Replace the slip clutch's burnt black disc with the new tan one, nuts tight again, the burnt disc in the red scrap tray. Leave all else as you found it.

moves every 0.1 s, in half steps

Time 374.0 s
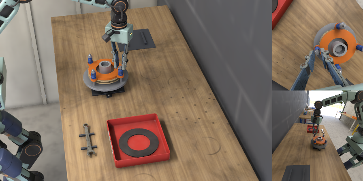C539 R479769632500600500403500526022e397675615

R500500498502382502500e507508468
R500500500502384500500
R500500500502382500500
R500500502502382500500e507510470
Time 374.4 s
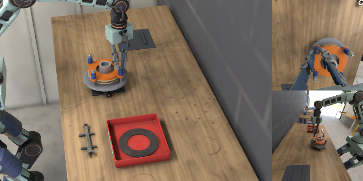C539 R479769632500600500420500440022e398676610

R502500500502384500500
R500498498500384500500
R500500502500382500500
R500500502502384500500e509516468
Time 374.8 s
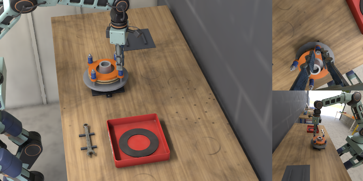C539 R479769632500600500495500400022e399678604

R500500500502384500500
R500500498500382500500
R500500502500382500500
R500500500502384500500e511522468
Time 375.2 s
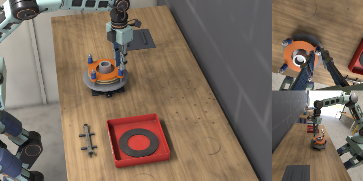C539 R479769632500600500575500434022e401682598

R500500500502384500500
R500500500502382500500
R500500502500382500500
R500500500500382498500e511526472
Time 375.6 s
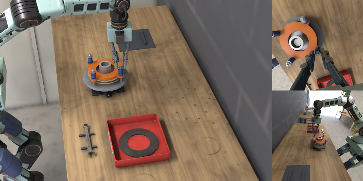C539 R479769632500600500598500518022e403687591

R500500500500384500500
R500500500502384500500
R500500502502382500500
R500500500500392500500e510526478
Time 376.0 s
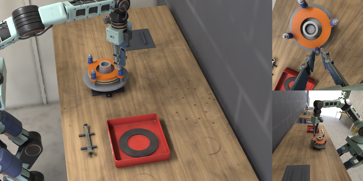C539 R479769632500600500549500587022e405692586

R500500500500434500500
R500500500500476500487
hold
hold
